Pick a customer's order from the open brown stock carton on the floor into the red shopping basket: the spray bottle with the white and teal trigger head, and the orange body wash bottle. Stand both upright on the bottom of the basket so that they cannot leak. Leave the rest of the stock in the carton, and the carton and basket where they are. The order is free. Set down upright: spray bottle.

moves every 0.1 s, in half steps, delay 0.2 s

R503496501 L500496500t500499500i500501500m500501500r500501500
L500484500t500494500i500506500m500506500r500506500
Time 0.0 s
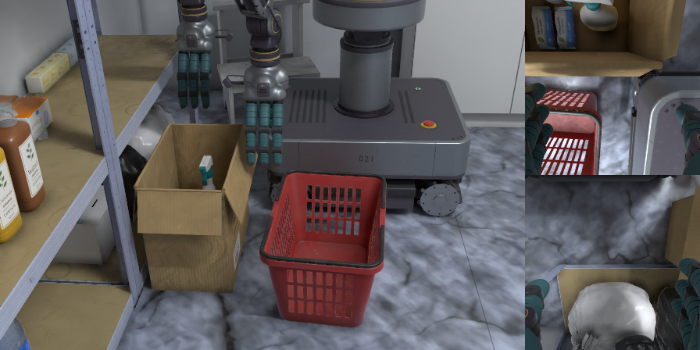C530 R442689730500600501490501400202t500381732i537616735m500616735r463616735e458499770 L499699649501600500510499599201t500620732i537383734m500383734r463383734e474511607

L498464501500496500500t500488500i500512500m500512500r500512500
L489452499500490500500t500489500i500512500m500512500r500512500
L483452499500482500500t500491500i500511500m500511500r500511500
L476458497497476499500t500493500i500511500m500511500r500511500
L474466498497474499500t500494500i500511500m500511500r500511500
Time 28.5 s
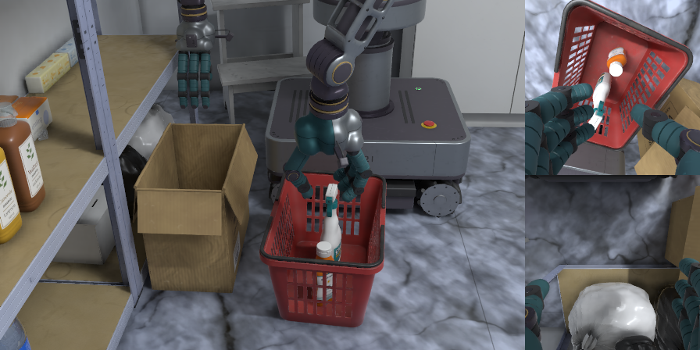C530 R442689730500600501490501400202t500381732i537616735m500616735r463616735e458499770 L534686561501597523402505480060t500546732i537457734m500457735r463457734e585507562

hold
hold
hold
hold
hold
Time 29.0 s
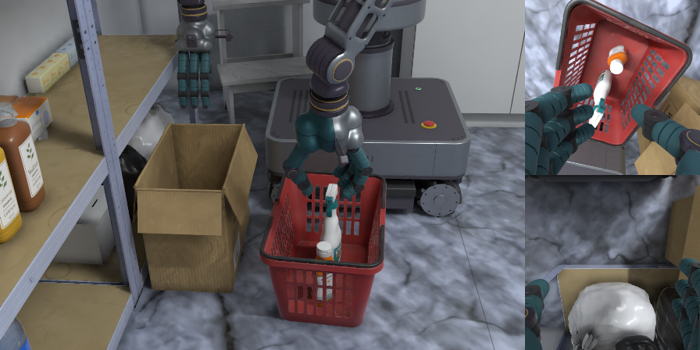C530 R442689730500600501490501400202t500381732i537616735m500616735r463616735e458499770 L534685561501597525402506480060t500546732i537457734m500457735r463457734e586506562

hold
hold
hold
hold
hold
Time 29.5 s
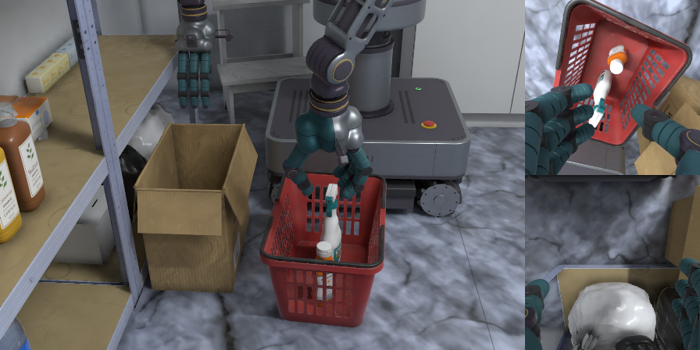C530 R442689730500600501490501400202t500381732i537616735m500616735r463616735e458499770 L534685561501597525402506480060t500546732i537457734m500457735r463457734e586506562

hold
hold
hold
hold
hold
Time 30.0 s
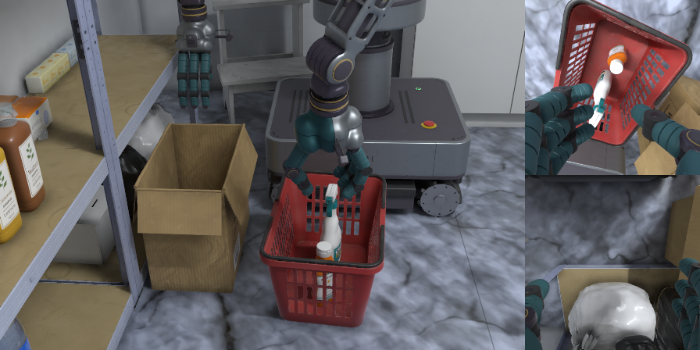C530 R442689730500600501490501400202t500381732i537616735m500616735r463616735e458499770 L534685561501597525402506480060t500546732i537457734m500457735r463457734e586506562

done
